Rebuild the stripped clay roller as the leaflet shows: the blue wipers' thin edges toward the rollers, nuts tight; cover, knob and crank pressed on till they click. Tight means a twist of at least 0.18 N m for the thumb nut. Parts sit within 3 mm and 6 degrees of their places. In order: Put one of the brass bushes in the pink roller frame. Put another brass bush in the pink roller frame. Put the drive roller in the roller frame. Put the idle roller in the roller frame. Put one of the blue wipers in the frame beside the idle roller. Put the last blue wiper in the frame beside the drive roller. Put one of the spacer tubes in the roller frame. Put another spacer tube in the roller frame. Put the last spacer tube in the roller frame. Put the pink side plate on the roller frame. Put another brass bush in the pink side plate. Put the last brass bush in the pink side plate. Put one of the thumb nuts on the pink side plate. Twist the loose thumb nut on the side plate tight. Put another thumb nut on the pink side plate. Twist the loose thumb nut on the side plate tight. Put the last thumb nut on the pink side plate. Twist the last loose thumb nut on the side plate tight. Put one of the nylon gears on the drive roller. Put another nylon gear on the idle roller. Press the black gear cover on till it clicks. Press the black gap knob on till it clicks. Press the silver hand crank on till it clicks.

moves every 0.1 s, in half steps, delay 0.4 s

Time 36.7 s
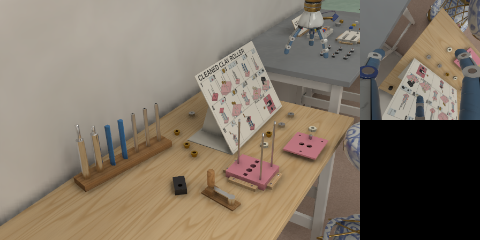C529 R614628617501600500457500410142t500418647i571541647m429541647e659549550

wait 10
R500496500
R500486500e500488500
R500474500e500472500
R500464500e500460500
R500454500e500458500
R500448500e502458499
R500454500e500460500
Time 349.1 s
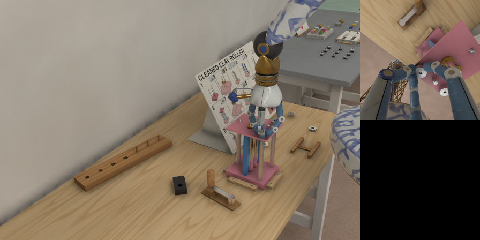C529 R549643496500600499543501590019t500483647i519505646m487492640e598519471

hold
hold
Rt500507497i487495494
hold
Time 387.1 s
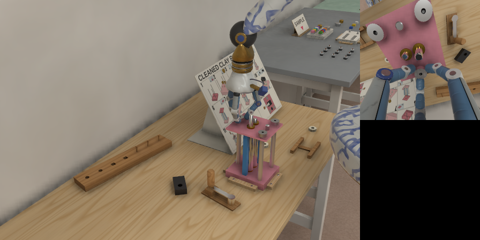C529 R536643518500600500401500486024t500481646i517510646m482511646e593524499

R500500500500544500500t500510495i487492493m514492493e494498480
R500500500500592500500t500507497i490494495m511494495
R501498498500612500500t500507497i489495494m510493495
R500500500498618499500t500508496i487494493m511492494
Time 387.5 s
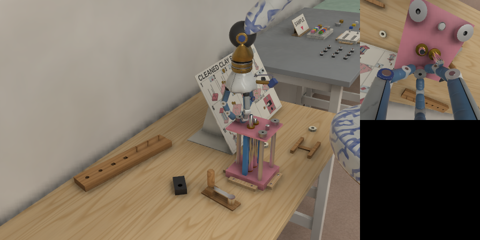C529 R536643518500600500428500431023t500482646i516509646m482511646e595525505

R500500500498618499500t500509495i486493492m513491493
R502500501499608497500t500507497i489495495m510493495
R502500501501564498500t500502499i496498498m503498498
R502500501500512500500t500499500i501500500m499500500
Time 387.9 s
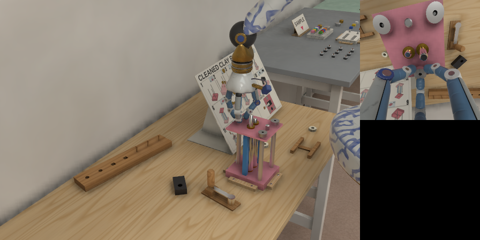C529 R536643518500600500400500491020t500483645i515508646m484511646e593524499

R502498501500454500500t500498500i501501500m498501500
R502498501502408501500
R500500500502388501500
R500500500500388500500
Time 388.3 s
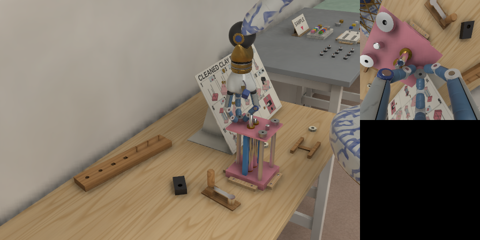C529 R536643518500600500413500550021t500482645i516508646m484511645e591525494

R500500500500388500500
R500498500500394500500t500500501i501501500m500499501
R500498500500432500500t500502501m502498501
R500500500499482502500i501501501
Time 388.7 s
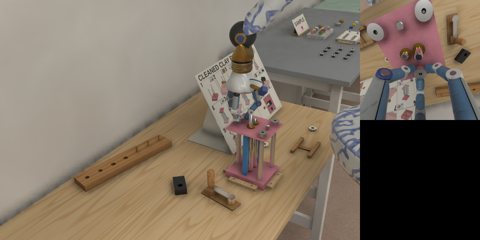C529 R536643518500600500401500485025t500481645i517510646m482511646e593524499

R500500500500544500500t500499500m501500500e495498482
R501500498500592500500t500503498i494497498m505497497
R501502498500612500500t500506497i490494495m509494495
R502502501498618499500t500508496i489494494m510493494
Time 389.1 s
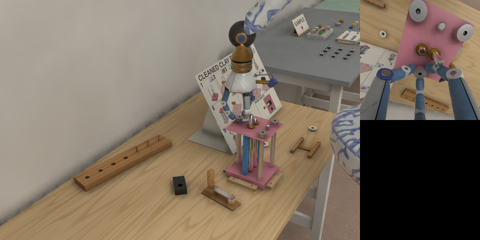C529 R536643518500600500428500430025t500481646i518510646m482511647e595525504

R500500500498616499500t500509496i490494495m511491494
R502500501498608499500t500506497i492495496m508493496
R502500501500564500500t500502499i497499499m503498499
R502500501500512500500t500499500i500501500m499500500
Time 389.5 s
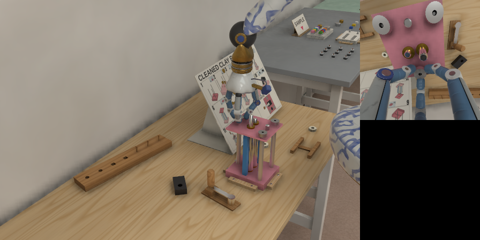C529 R536643518500600500400500491021t500482646i516509645m484512646e593524500

R502498501500454500500t500498500i501501500m498500500
R502500501502408501500t500499500
R502500501502390501500
R500498500500388500500e506500523
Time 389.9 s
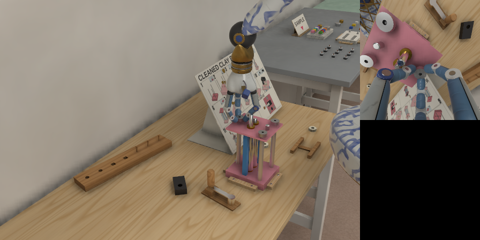C529 R536643518500600500413500550022t500482645i516509646m484512646e591524495

R500498500500386500500
R500500500502394501500t500500501i499500501m500498501
R500500500502432501500t500499501i500500501m498499501
R500500500500482500500t500503499i495497498m505496498
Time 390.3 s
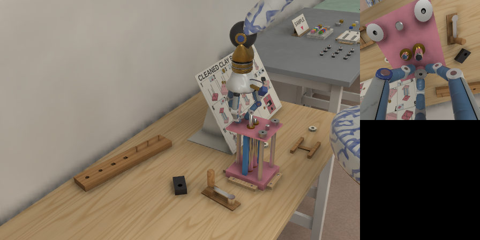C529 R536643518500600500401500485025t500481645i518510646m482512646e593524499

R500500500498544499500t500509496i488493494m513493494
R500500500498592499500t500513494i484491491m517490491
R501500498500614500500t500510496i487493493m513491493
R501500498500618500500i485493492m514490492
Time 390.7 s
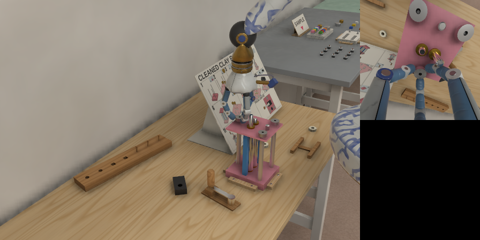C529 R536643518500600500428500430025t500480646i517510646m481511647e595524504

R500500500498616499500t500510496
R500500500498608499500
R502500501501566498500
R502500501500522500500
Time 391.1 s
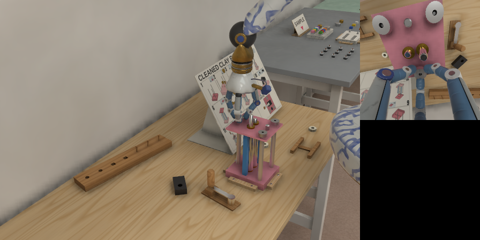C529 R536643518500600500400500491020t500483645i515508645m484510646e593524500

hold
R502498501500500500500
hold
hold
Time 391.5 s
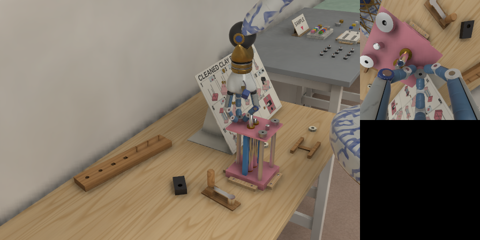C529 R536643518500600500414500551020t500483645i515508645m484510646e591524495

R502500501500496500500t500507497i488495495m510492495
R502500501500488500500t500502499i496498499m503497499
R502498501502448501500t500499500i501500500m499500500
R502500501502408501500t500499500i501500500m499501500
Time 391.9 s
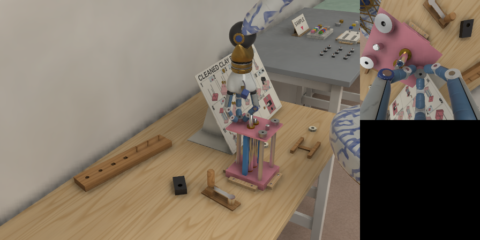C529 R536643518500600500415500552020t500483645i516508645m484510645e591524495

R502500501500390500500t500499500
R500500500500386500500i500499499e509502523
R500498500502386501500
R500498500502394501500t500501501i501501501m501499501
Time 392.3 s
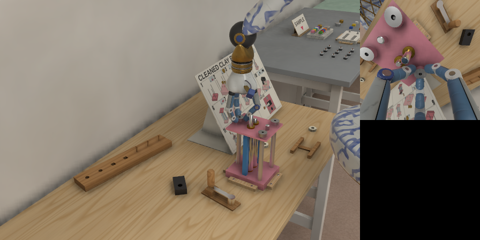C529 R536643518500600500404500527023t500482646i517510646m482510646e592524496

R500500500500432500500t500501500i497499500m503498499
R500500500500482500500t500506498i491495497m509494496
R501500498500544500500t500509495i486492493m513492493
R501500498498594499500t500507496i491495495m510495495
